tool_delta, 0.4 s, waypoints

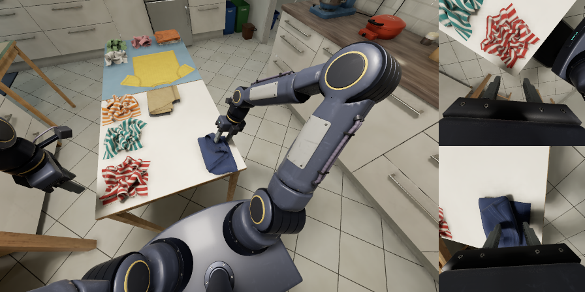R 12 576 413, -35 93 -13, 87 37 32, 47. L -415 440 163, 0 100 0, 76 0 -65, 49. Base. Head -23 57. Camera 1441, 0 84 55, 100 0 0

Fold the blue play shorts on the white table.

R501489493473500500519 L500500500 B500500500
